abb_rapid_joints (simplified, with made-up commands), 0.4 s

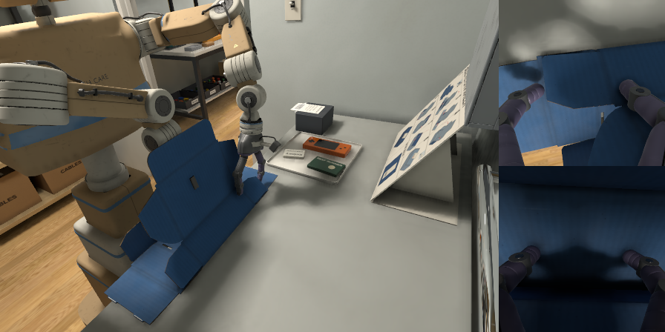R joints 95 -11 -115 80 -65 -6 90, 410 -17 18, 23 1 -97, -2 100 0, 88, tips 0 -53 146, 0 52 146. L joints 103 16 -127 82 -45 19 -110, 459 146 42, 2 -22 -97, -2 -97 22, 81, tips 0 49 146, 0 -49 146. Torso joints 460. Base. Camera 838 -388 525, -48 69 -54, 85 53 -8
T_ROB_R: MoveAbsJ [95.1,-10.7,-115.2,79.7,-64.9,-6.1,90.4], v10, fine, tool0;
T_ROB_R: g_MoveTo 88.3;
T_ROB_R: Set_thumb [0.0,-52.7,146.1];
T_ROB_R: Set_index [0.0,52.1,146.2];
T_ROB_L: MoveAbsJ [103.3,15.6,-127.1,81.7,-44.6,19.0,-110.3], v10, fine, tool0;
T_ROB_L: g_MoveTo 80.7;
T_ROB_L: Set_thumb [0.0,48.6,146.0];
T_ROB_L: Set_index [0.0,-48.7,146.4];
Set_torso [460.0];
Set_base [0.0,0.0,0.0];

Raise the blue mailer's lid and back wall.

T_ROB_R: MoveAbsJ [93.9,-11.5,-116.3,77.9,-64.4,-6.2,89.8], v20, fine, tool0;
T_ROB_R: g_MoveTo 95.0;
T_ROB_R: Set_thumb [0.0,-53.3,146.4];
T_ROB_R: Set_index [0.0,57.9,147.6];
T_ROB_L: MoveAbsJ [99.3,19.1,-125.3,70.8,-39.4,29.2,-115.1], v150, fine, tool0;
T_ROB_L: g_MoveTo 80.1;
T_ROB_L: Set_thumb [0.0,48.2,146.3];
T_ROB_L: Set_index [0.0,-48.5,146.5];
Set_base [-0.1,-0.1,0.0];
